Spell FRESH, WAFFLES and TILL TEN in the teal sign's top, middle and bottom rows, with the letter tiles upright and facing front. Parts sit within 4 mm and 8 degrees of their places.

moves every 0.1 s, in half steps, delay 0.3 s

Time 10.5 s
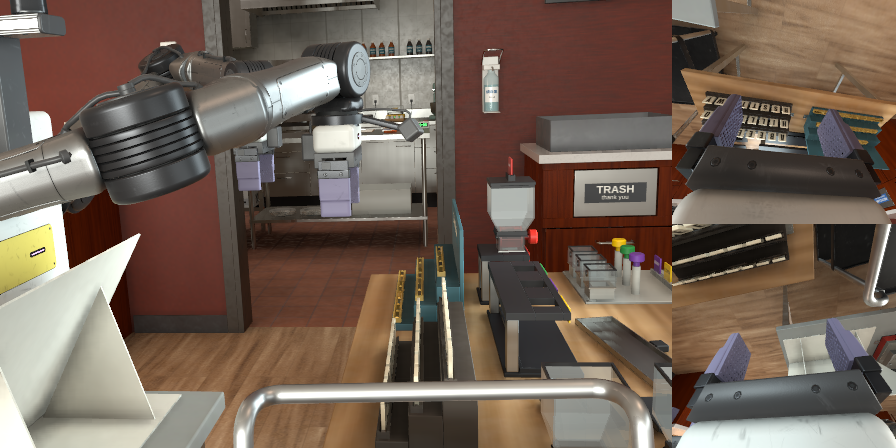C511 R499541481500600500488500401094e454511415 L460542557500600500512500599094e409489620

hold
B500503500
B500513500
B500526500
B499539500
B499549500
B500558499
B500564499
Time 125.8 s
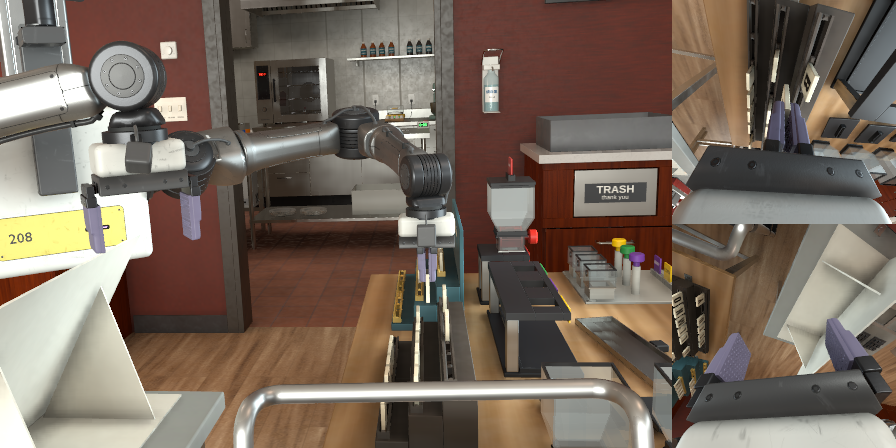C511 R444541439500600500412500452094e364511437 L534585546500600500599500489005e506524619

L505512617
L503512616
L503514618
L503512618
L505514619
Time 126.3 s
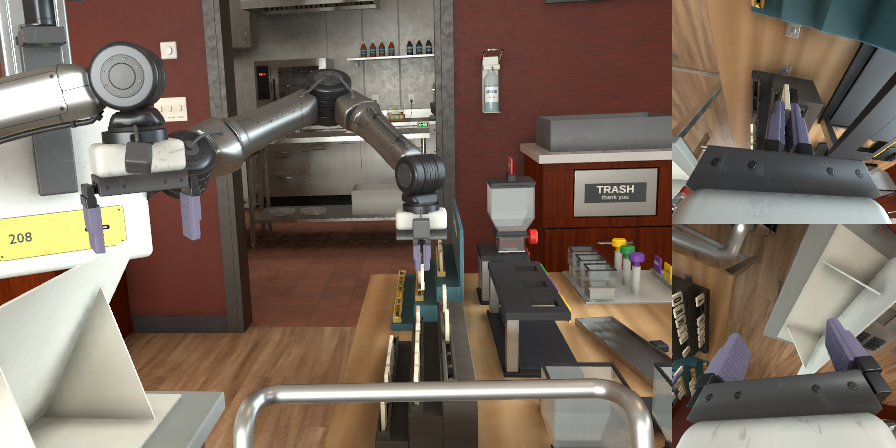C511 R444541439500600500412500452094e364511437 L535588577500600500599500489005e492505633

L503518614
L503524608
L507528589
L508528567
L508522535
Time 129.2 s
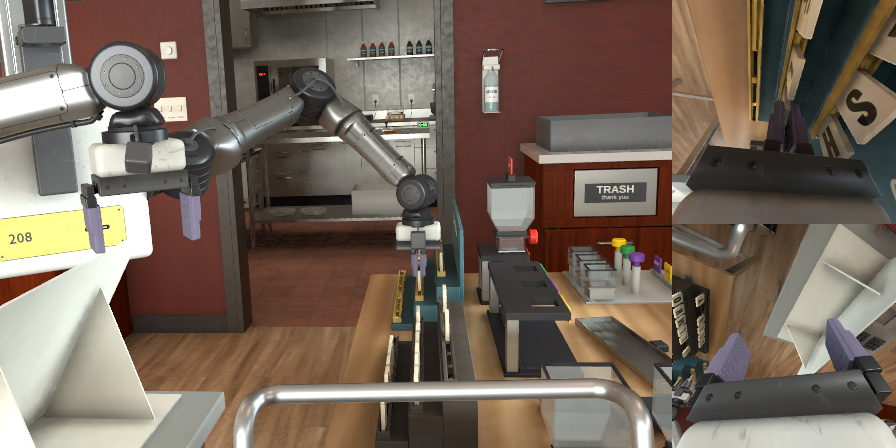C511 R444541439500600500412500452094e364511437 L538604619500600500599500489005e480504643

hold
L500490500
L500474500
L496460500
L488452499
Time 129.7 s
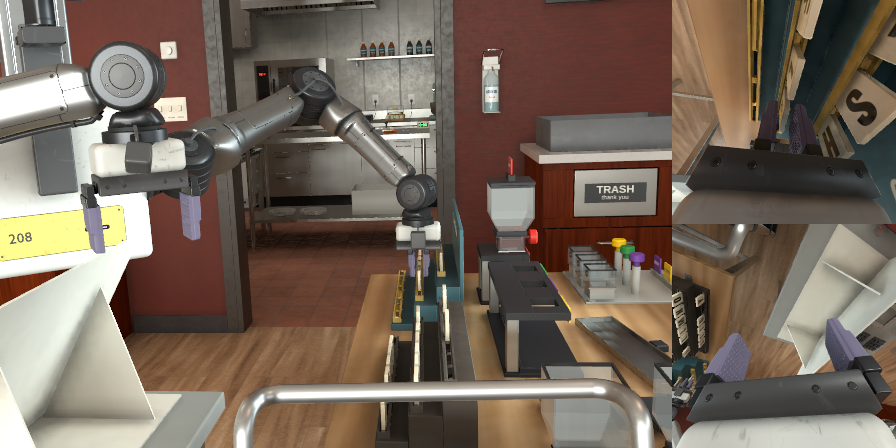C511 R444541439500600500412500452094e364511437 L538604619500600500599500489018e480504643

L479464487
L472484468
L470502442
L471510416
L474516398
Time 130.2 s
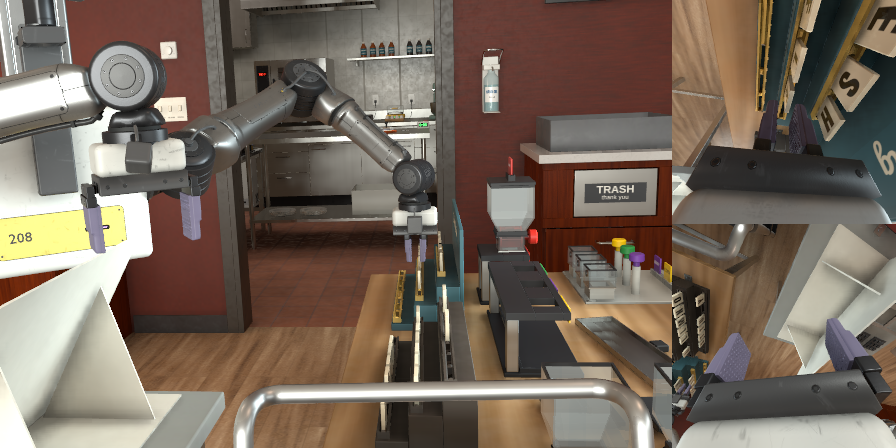C511 R444541439500600500412500452094e364511437 L535595618500600500599500489018e476499644

L475518388e542516475
L473518384
L473516384
L475516386
L475516386
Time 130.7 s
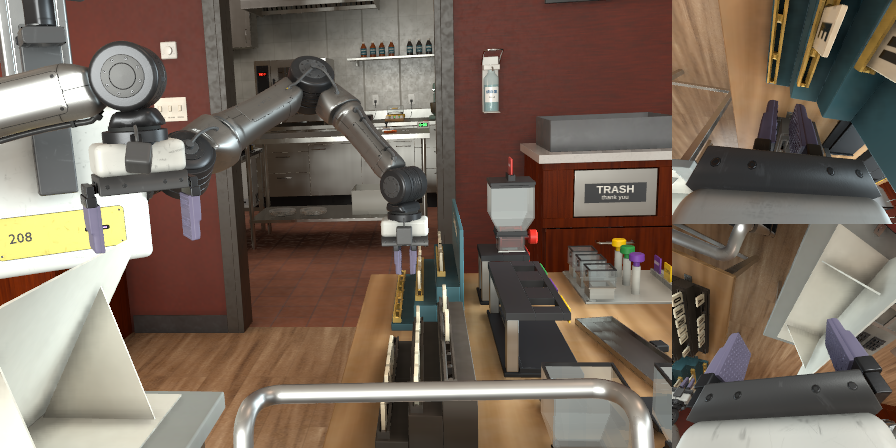C511 R444541439500600500412500452094e364511437 L528597597500600500599500489018e482499639

L475518384
L475518384
L475520388
L476520394
L481520411
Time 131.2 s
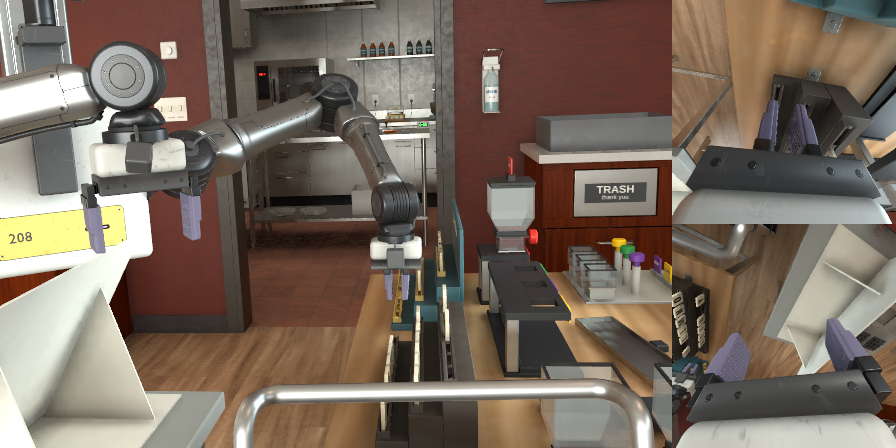C511 R444541439500600500412500452094e364511437 L521602564500600500599500489018e499514627

L490520431
L499516458
L501510480
L502504494
hold
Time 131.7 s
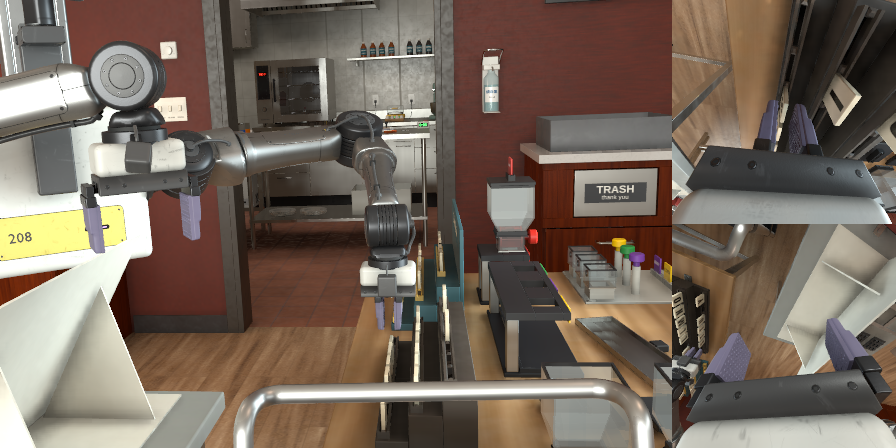C511 R444541439500600500412500452094e364511437 L517606542500600500599500489018e507529617

L502502500
hold
hold
hold
L500514502
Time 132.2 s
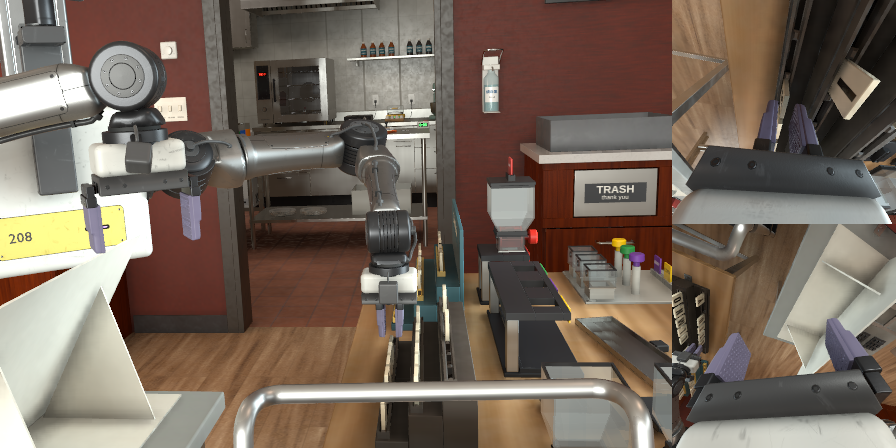C511 R444541439500600500412500452094e364511437 L517608539500600500599500489018e508532615

L500528502
L500530502
L500520500
L500510500
L500504500
hold
